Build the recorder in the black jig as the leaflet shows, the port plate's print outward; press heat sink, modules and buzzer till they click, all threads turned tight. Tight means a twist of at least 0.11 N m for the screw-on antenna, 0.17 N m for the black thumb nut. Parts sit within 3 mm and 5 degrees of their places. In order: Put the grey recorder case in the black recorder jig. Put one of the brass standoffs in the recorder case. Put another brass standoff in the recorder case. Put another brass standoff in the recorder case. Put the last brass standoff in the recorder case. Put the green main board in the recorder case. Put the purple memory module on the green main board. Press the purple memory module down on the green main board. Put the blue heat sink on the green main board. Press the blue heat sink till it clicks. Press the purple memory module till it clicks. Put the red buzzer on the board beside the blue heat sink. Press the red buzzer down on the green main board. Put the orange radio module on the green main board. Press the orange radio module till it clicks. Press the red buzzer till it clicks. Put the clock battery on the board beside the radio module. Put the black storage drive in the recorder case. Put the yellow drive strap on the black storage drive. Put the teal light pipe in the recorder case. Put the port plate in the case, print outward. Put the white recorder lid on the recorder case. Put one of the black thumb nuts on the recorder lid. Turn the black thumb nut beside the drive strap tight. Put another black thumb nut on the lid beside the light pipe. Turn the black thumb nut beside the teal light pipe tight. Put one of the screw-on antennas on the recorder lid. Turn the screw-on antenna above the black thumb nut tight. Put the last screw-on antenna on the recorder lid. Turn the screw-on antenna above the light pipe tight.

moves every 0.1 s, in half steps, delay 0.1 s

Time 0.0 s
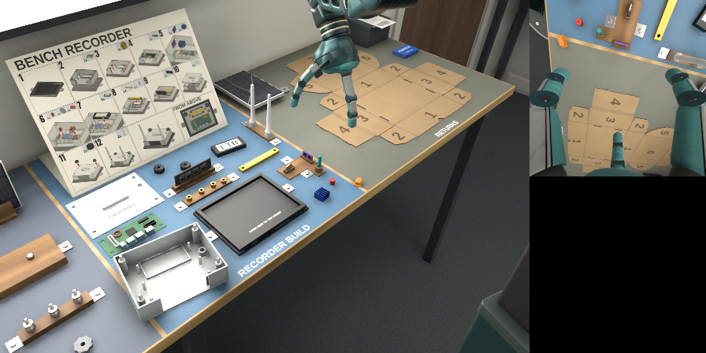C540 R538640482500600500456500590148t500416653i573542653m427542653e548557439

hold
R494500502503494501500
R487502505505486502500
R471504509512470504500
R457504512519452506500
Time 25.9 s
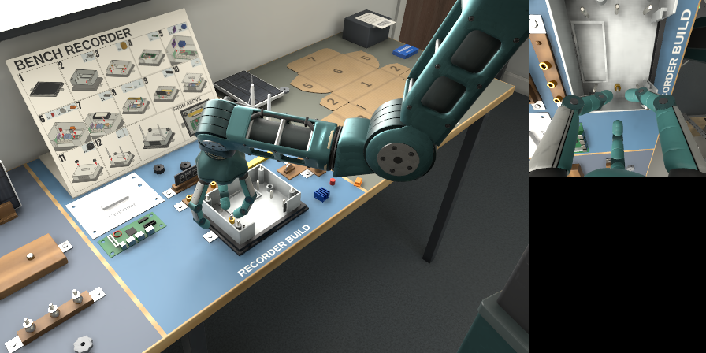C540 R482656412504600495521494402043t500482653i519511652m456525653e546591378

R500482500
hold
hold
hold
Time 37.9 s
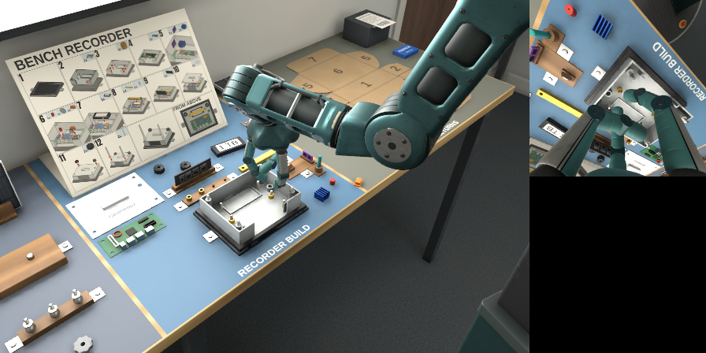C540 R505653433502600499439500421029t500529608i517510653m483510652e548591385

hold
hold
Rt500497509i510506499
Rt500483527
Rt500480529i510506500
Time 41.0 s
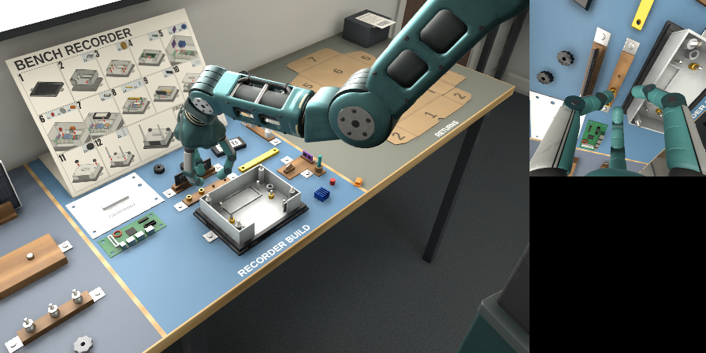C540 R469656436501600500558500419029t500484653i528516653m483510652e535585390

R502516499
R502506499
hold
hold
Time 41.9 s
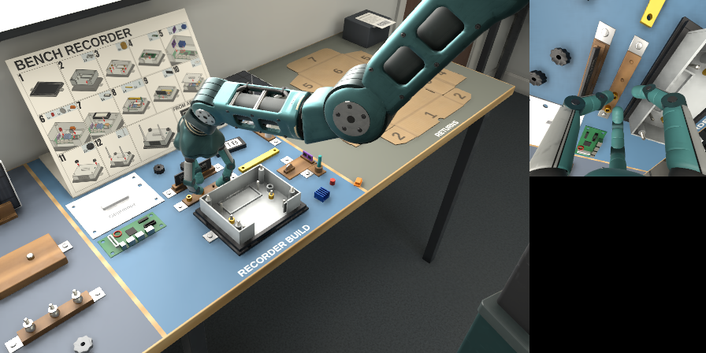C540 R468661436500600500560500420029t500484653i528516653m483510652e534584391

R500516500
R500512500
R501506502
hold
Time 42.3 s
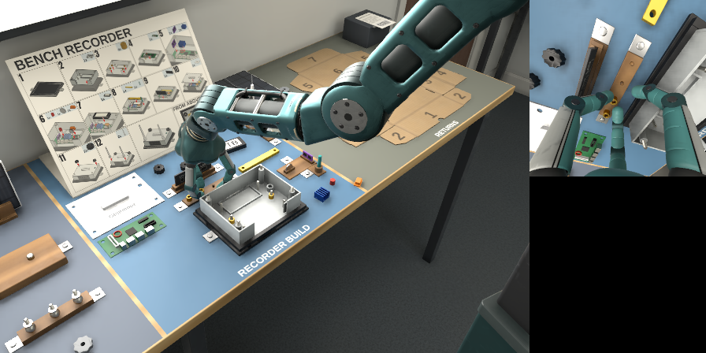C540 R468664436500600500560500420029t500484653i528516653m483510652e533584392

R500502500
hold
hold
Rt500503500m502499500
hold
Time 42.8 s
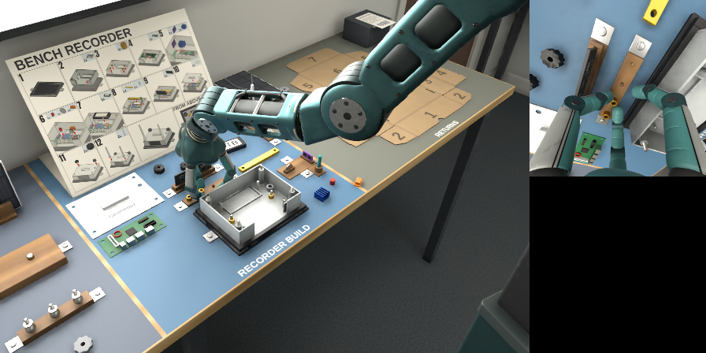C540 R468665436500600500560500420028t500484653i528516653m484509652e533584392

Rt500503500
Rt500504499m502499500
R502500499t500505499
Rt500506498
Rt500507497
Rm502499500
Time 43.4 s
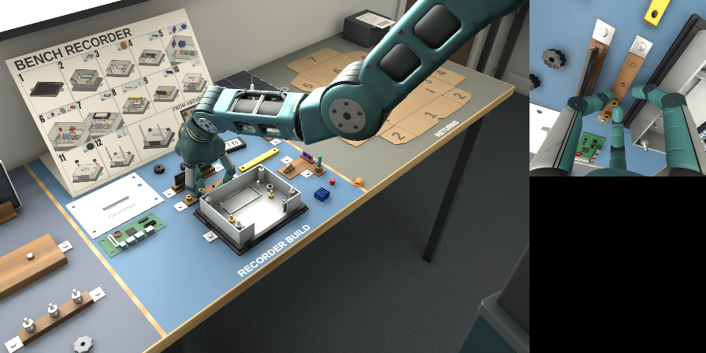C540 R468665436499600500560500420026t500486654i528516653m485508653e533584392

hold
Rm503499499
hold
R503500497501500497500
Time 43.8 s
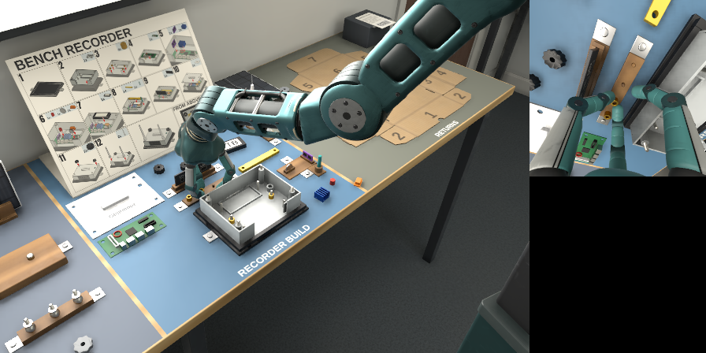C540 R468665436499600500560500420025t500486654i528516653m486508653e533584392

hold
hold
R504498499m501499499
R504494499
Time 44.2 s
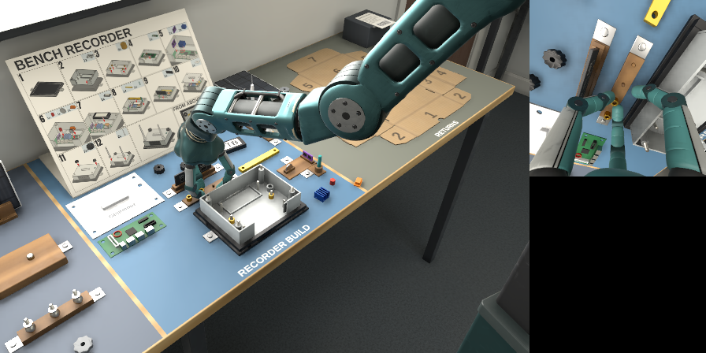C540 R468665436500600501560500420025t500486654i528516653m486508653e533584392

R503492497m501500499
R501490497t500504498
R500490500t500502499m503498499
R499492503t500499500
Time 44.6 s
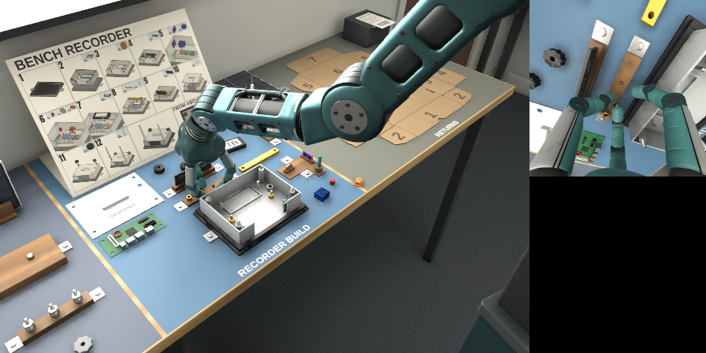C540 R469663436500600500560500420024t500490652i528516653m484509653e533584391

Rt500497501
R500498500t500497501m504498498
Rt500497501m504498498
hold
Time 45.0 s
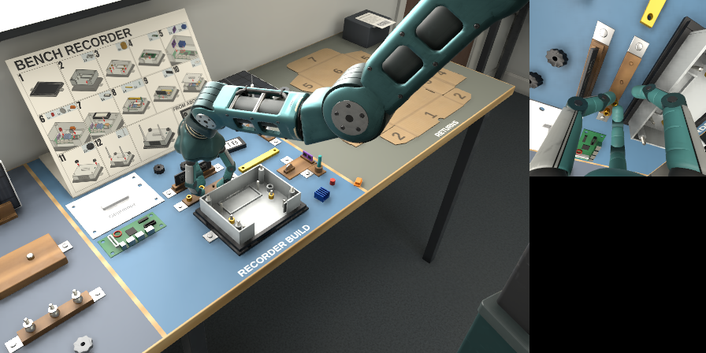C540 R468662436500600500560500420025t500487653i528516653m486508653e534584391

R500498500
R500488500
R502474499
R512458498497504499500
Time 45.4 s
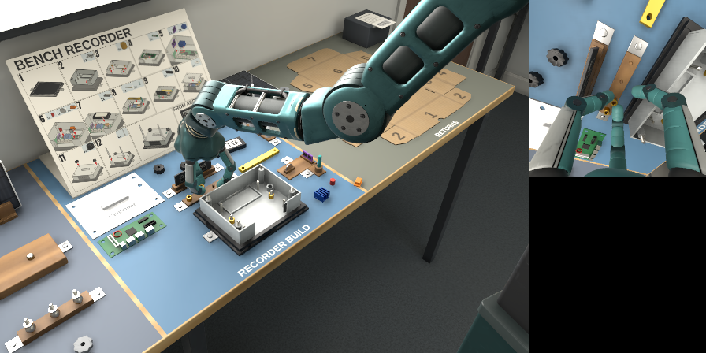C540 R468661436501600500560500420025t500484654i528516653m487507652e534584391

R530452493495512493500
R555456486495520487500
R578466480495528481500
R597482475493536475500
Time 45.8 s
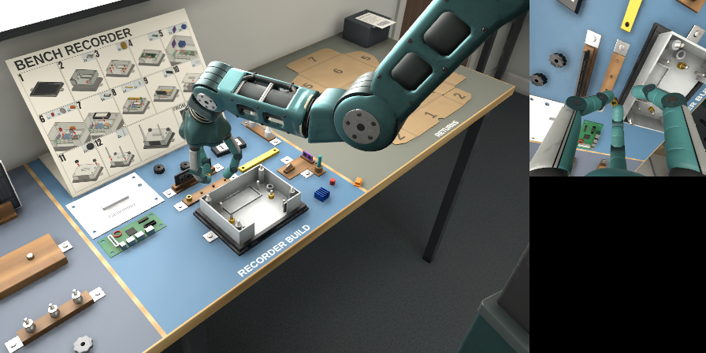C540 R474653435504600498554496416025t500484654i528516653m487507652e538587389

R607494473494542472500
R611504472495542470500
R605510474498538471500
R584518479497530475500
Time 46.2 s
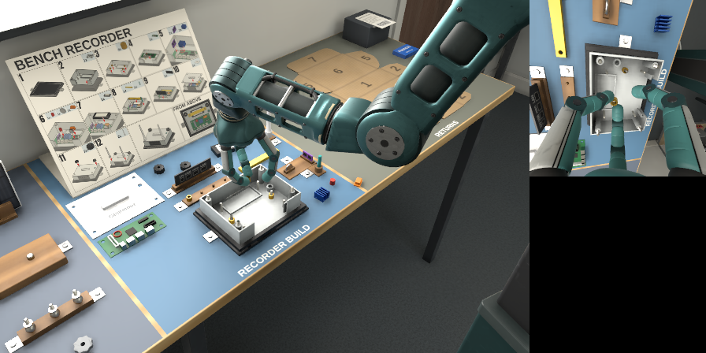C540 R496650429520597491527485405025t500484654i528516653m487507652e546590385

R561524486499522481500
R535524491500514487500
R516522496
hold
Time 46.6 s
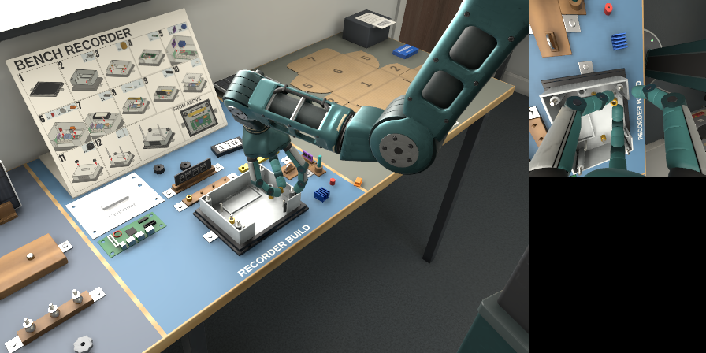C540 R509654425531594486509482402025t500484654i528516653m487507652e550591383

R502504499
R500500500
hold
hold
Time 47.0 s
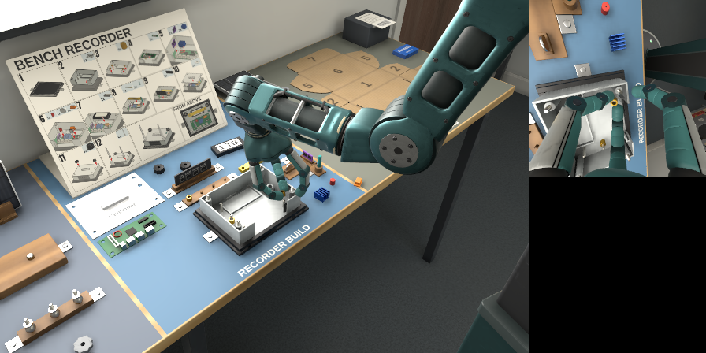C540 R510656425532594485508482402025t500484654i528516653m487507652e550591383

R500500500502500499500
R500500500506502500500
R500500496511504500500
R500500494515504499500
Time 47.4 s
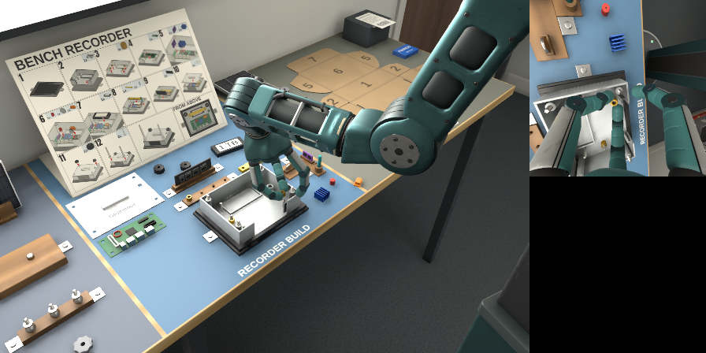C540 R510656425532594488507485401025t500484654i528516653m487507652e550591383

R502502493521506499500
R500502494523506498500
R500504496519506499500
R500508496515504501500
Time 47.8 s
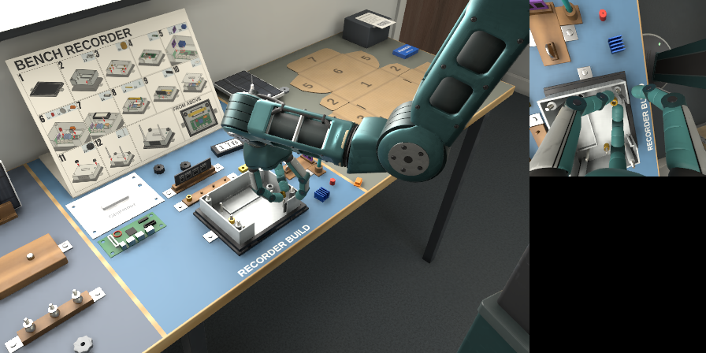C540 R510656424532595500503499400025t500484654i528516653m487507652e551592380

R503512497511504500500
R504512499506502500500
R502508499
R502506499
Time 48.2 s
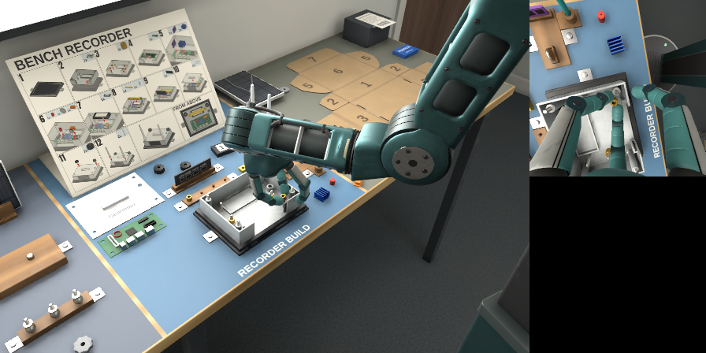C540 R511658424532595505501505400025t500484654i528516653m487507652e552592378

R500506500
hold
R500502500
hold
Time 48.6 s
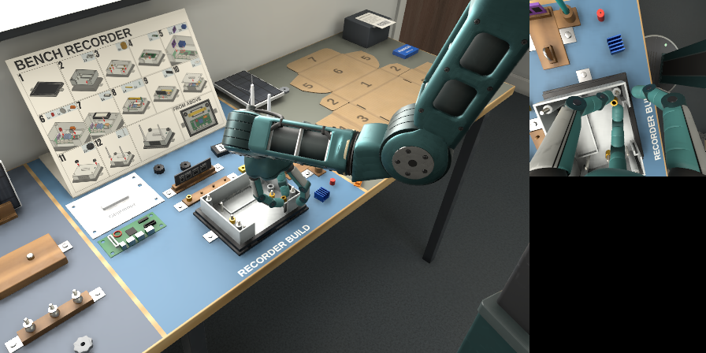C540 R511659424532594505501505400025t500484654i528516653m487507652e552592378

hold
Rt500498500m498501500
hold
Rt500498500
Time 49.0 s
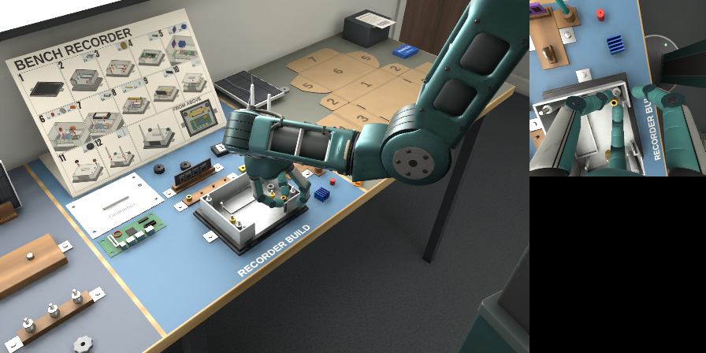C540 R511659424532595505501505400027t500483654i528516653m487508652e552592378

Rt500498500m498501500
hold
Rt500498500m498501500
Rt500498499m498501500
Rt500499499m497501500
Rt500500499m497502501
Rm497502501
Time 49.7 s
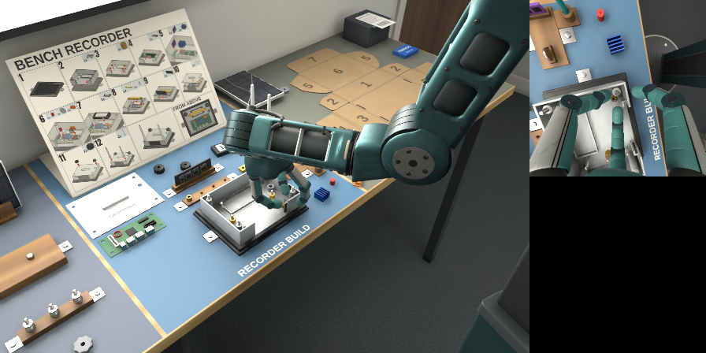C540 R511659424532595505501505400032t500480653i528516653m483510652e552592378

hold
Rm498501500
hold
R500494500
R502486499
R502476499
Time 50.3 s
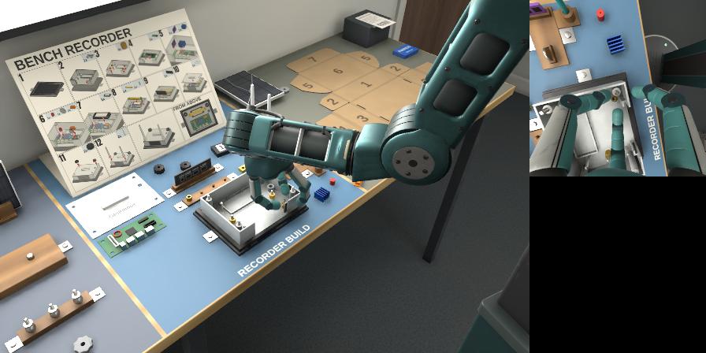C540 R511659424532595505501505400034t500480652i528516653m480512652e552592378

R502472499
R501474502
R501482502
R500490500
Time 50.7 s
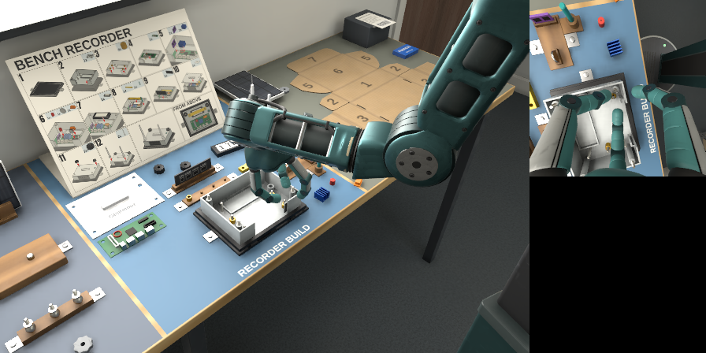C540 R511654424532595505501505400034t500480652i528516653m480512652e553593378

hold
hold
hold
Rt500504500i489494500m488507501
Rm487507501
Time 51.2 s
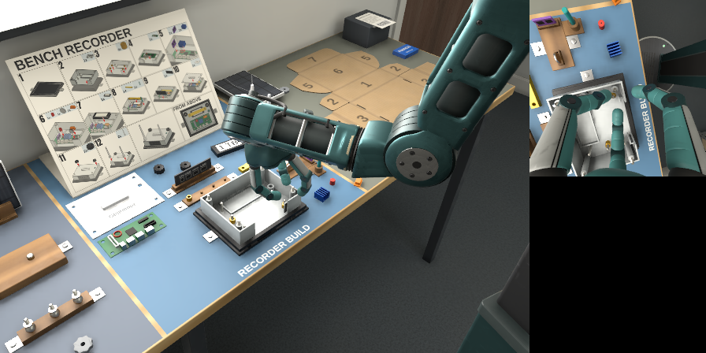C540 R511653424532595505501505400034t500480652i528516653m480512652e553593378

Rm487507500
Rm487507499
Rm489507499
hold
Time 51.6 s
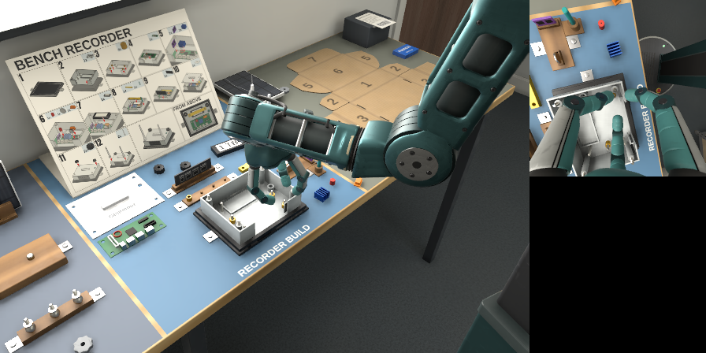C540 R511653424532595505501505400035t500484652i518510653m465520653e553593378

hold
hold
hold
R490496502498496501500
R475490503497492503500
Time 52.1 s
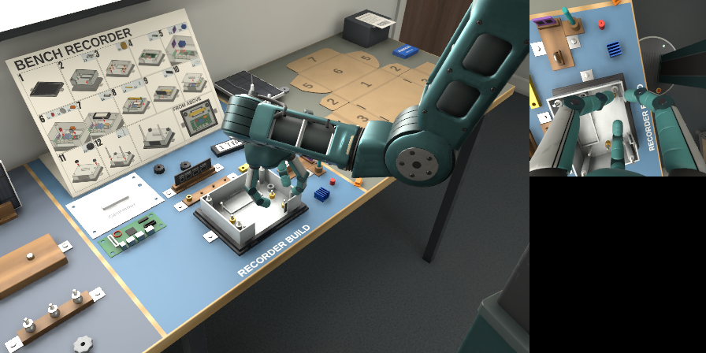C540 R511653424532595505501505400041t500484652i518510653m457525652e553593378

R453484505495484508500
R432480506492476512500
R412480509488468515500
R399482510487464518500
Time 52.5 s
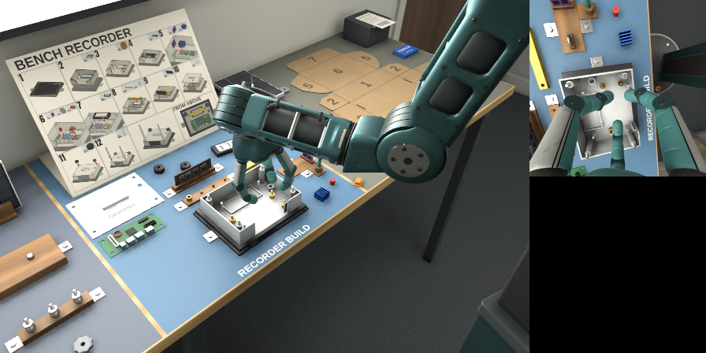C540 R502650425527596505512502401041t500484652i518510653m457525652e550592379

R395488509488462519500
R393494510491460521500
R395500509492460520500
R399504510492462520500
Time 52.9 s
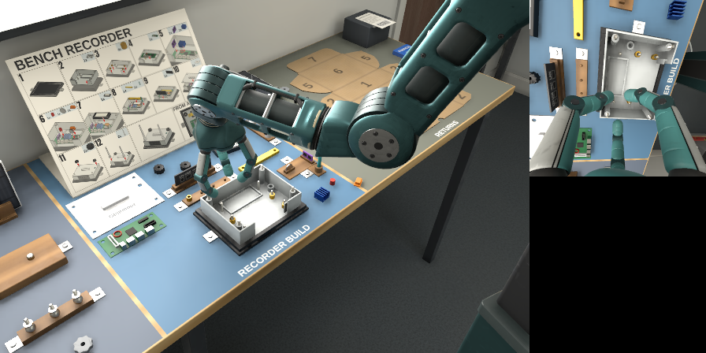C540 R481648427514599502538497407041t500484652i518510653m457525652e540588383

R414516509494468517500
R433530508497474514500
R459544505499484509500
R477548502500492506500
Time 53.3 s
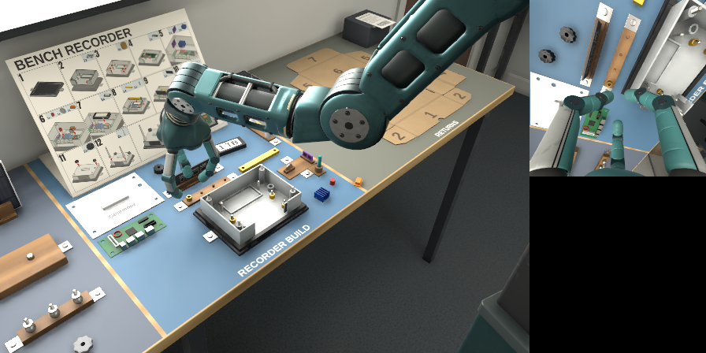C540 R462651428503600500558499419041t500484652i518510653m457525652e531584388

R494542500500496504500
R500528500
R502514499
R500504500
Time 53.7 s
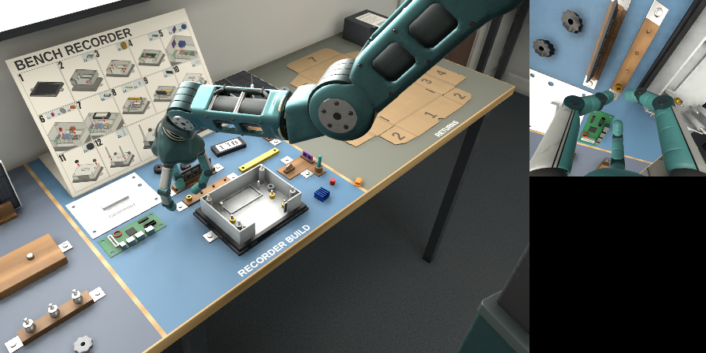C540 R459659428500600500562500422041t500484652i518510653m457525652e528582389

hold
hold
R500504500
R500508500
R502512499
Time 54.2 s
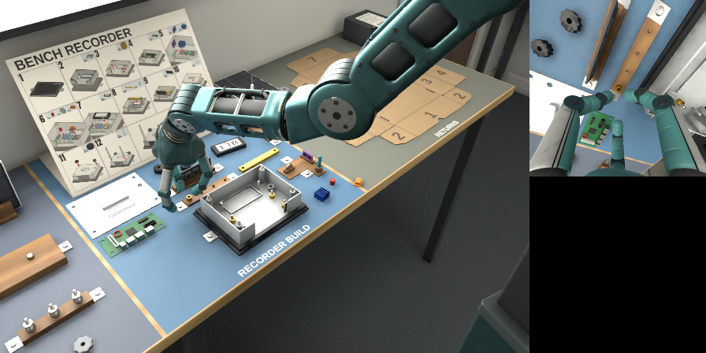C540 R459660428500600500562500421041t500484652i518510653m457525652e528582389

R502516499
R502518499
R501518502
R500514500
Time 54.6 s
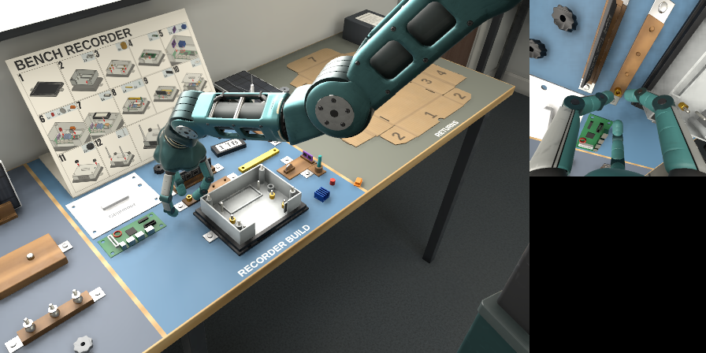C540 R459663428500600500562500421041t500484652i518510653m457525652e527581390

R500508500
hold
hold
Rt500502500i498499500
hold
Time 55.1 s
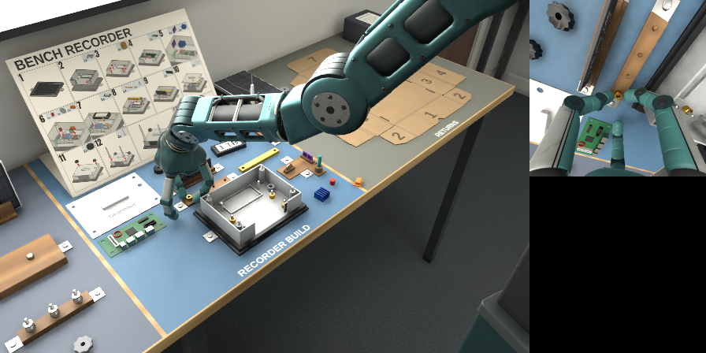C540 R459665428500600500562500421041t500484652i518510653m457525652e526580390

Rt500502500
Rt500502500i498499500
Rt500502500i498499500
Rt500502500i498499500
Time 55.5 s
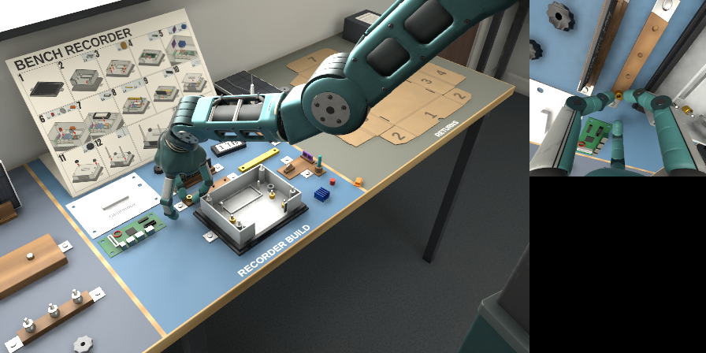C540 R459665428500600500562500421038t500486653i516509653m457525652e526580390

Rt500503500
Rt500503499i498499499
Rt500503499i497499499
Ri497498499
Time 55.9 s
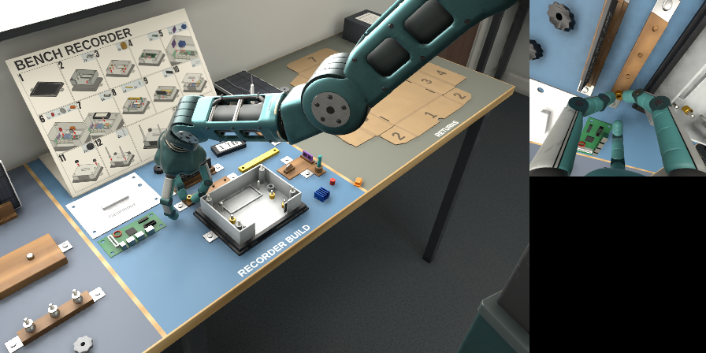C540 R459665429500600500562500421036t500488653i515508653m457525652e526580390

Rt500502499
hold
Ri497498498
R500498500
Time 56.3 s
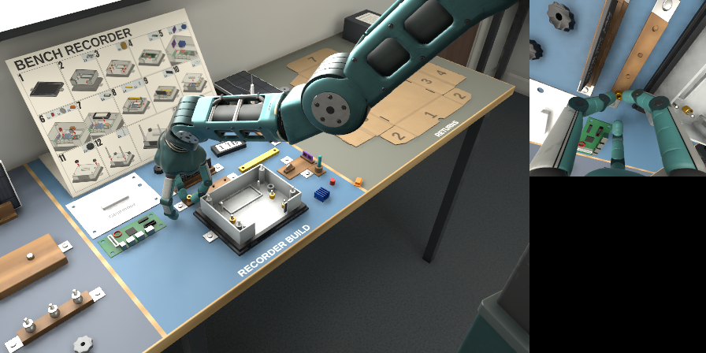C540 R459665429500600500562500421035t500488653i514508653m457525652e526580390

R500496500
R500492500
R502488499
R502490499
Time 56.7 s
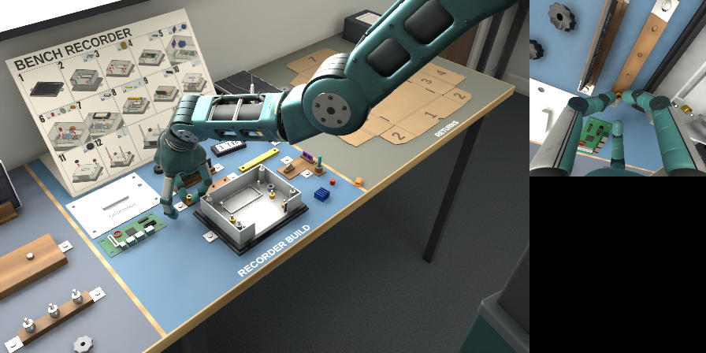C540 R459664428500600500562500421035t500488653i514508652m457525652e526580390

R500492500
hold
hold
hold
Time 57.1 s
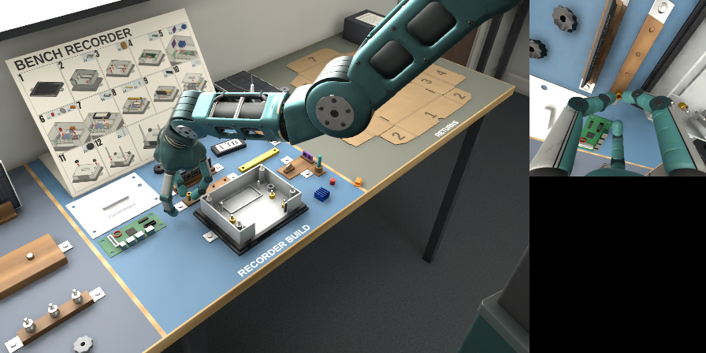C540 R459662428500600500562500421035t500488653i514508652m457525652e527581390

R504488499
R509474497500502500500
R522456490
R535444480
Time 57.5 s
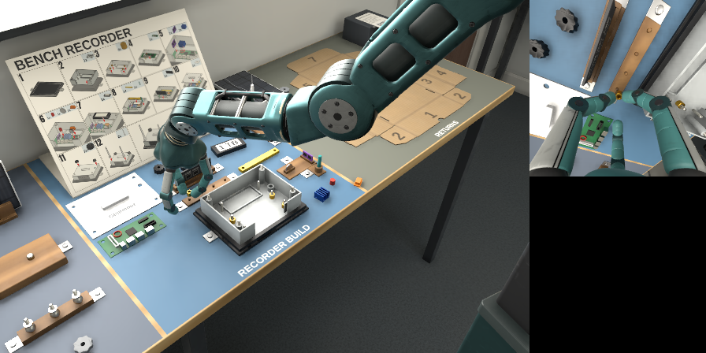C540 R460660428500600500561500421035t500488653i514508652m457525652e529582389

R548438474
R553440472
R545454477
R530472484
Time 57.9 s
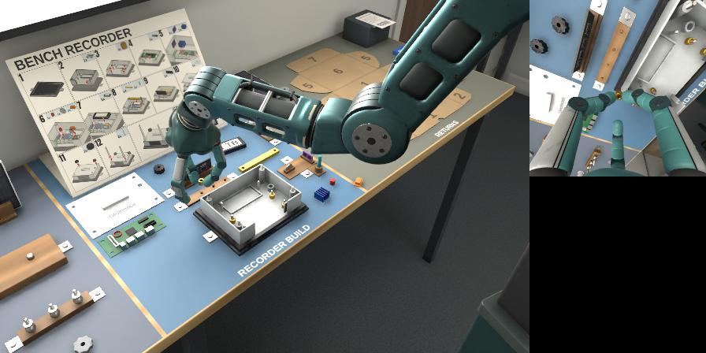C540 R469648424499600500561501421035t500488653i514508652m457525652e541589383

R514488493
hold
hold
hold
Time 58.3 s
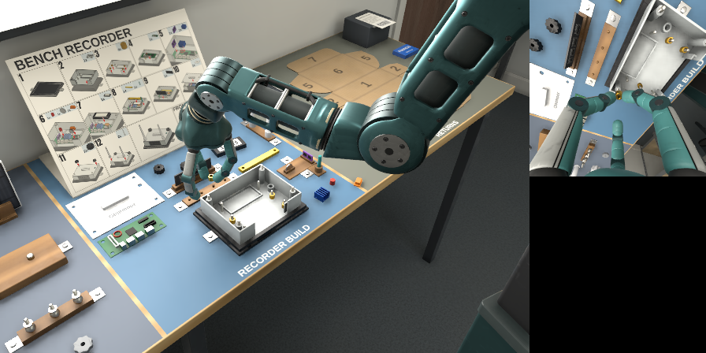C540 R473644421500600500561500421035t500488653i514508652m457525652e545590382

B500500503
B500500508
B500500515
B500500522
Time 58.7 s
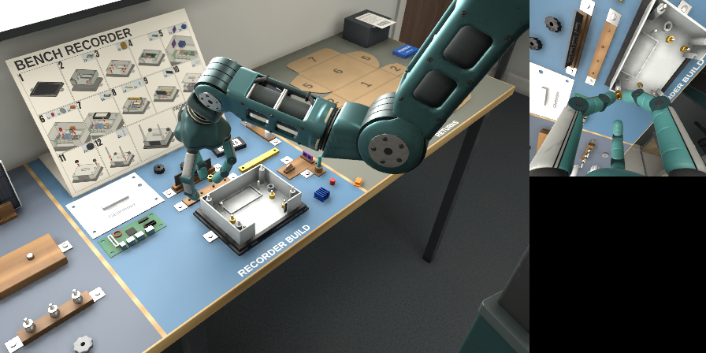C540 R472644421500600500562500421035t500488653i514508652m457525652e544590381

B500500528
B500500533
R499500498 B500500539
B500500545
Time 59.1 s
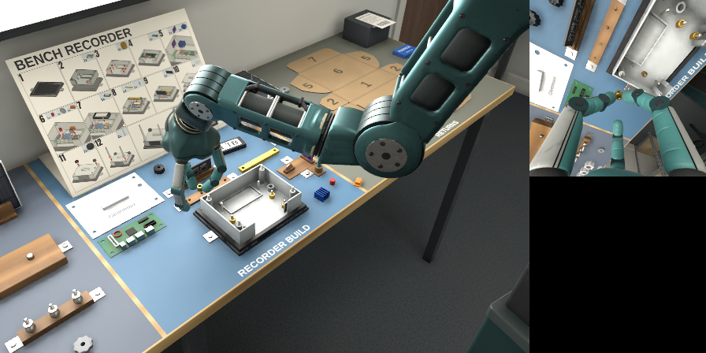C540 R468644413500600500567500426035t500488653i514508652m457525652e542590379

R500500498500498500500 B500500551
B500500555
B500500560
B500500565
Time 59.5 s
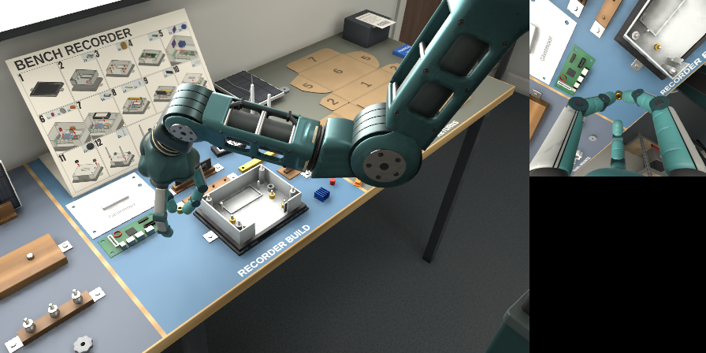C540 R460644397500600500578500437035t500488653i514508652m457525652e539590374

B500500569
B500500573
B500500577
B500500580
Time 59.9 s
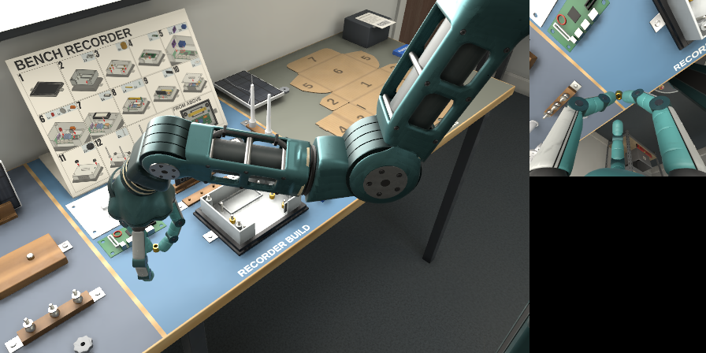C540 R454644373500600500588500453035t500488653i514508652m457525652e536590366

R500500498 B500500583
B500500585
B500500588
B500500589
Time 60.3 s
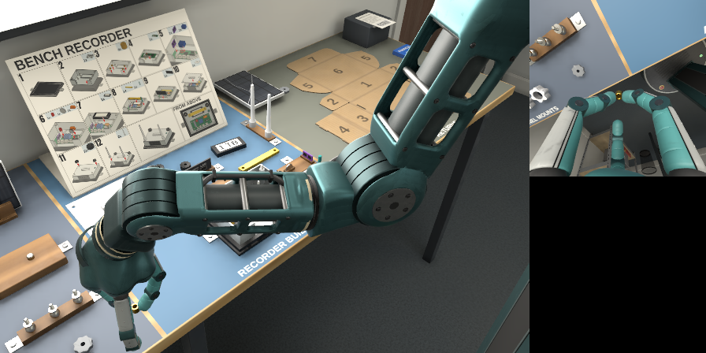C540 R453644344500600500597500475035t500488653i514508652m457525652e534590356

B500500591
B500500591
B500500591
B500500591
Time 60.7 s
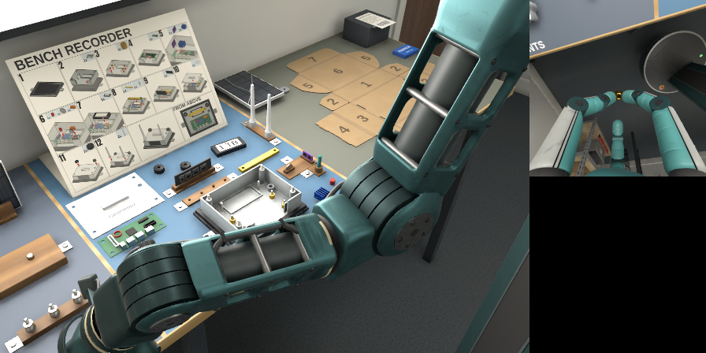C540 R460644312500600500600500500035t500488653i514508652m457525652e535590344

R500500500 B500500592
B500500591
B500500589
B500500587
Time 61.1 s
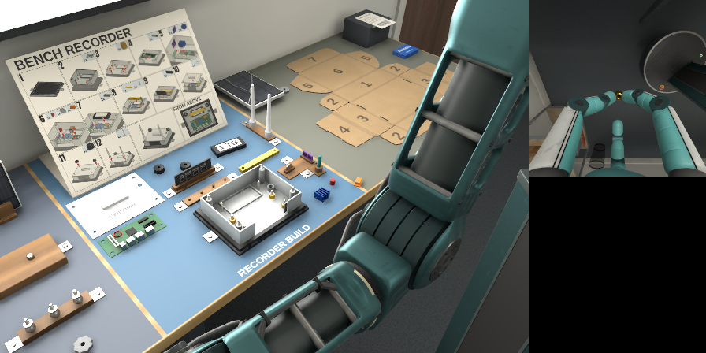C540 R474644283500600500597500526035t500488653i514508652m457525652e539590334

B500500585
B500500582
B500500578
B500500575
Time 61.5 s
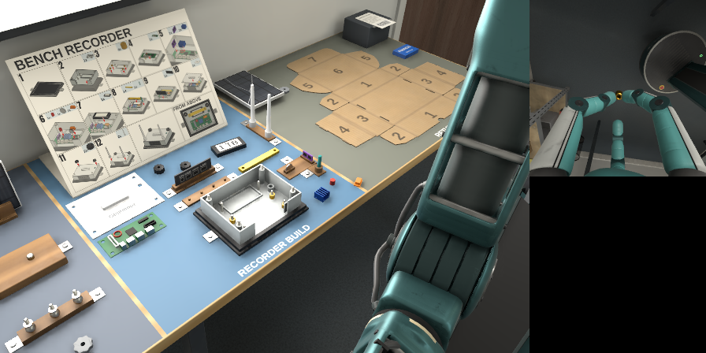C540 R494644260500600500588500548035t500488653i514508652m457525652e545590325

B500500571
B500500568
R498500501 B500500563
B500500558
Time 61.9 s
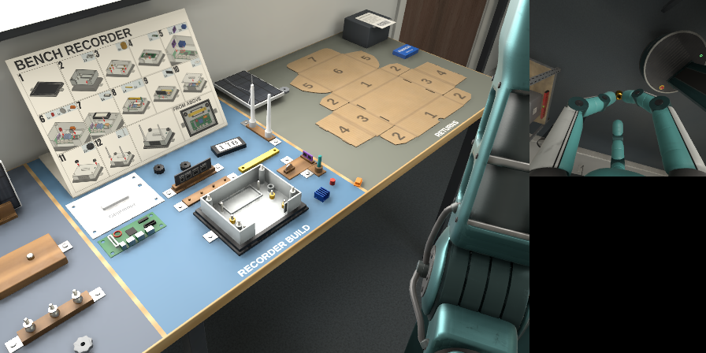C540 R515644245500600500576500565035t500488653i514508652m457525652e551590318

B500500552
B500500547
B500500542
B500500536
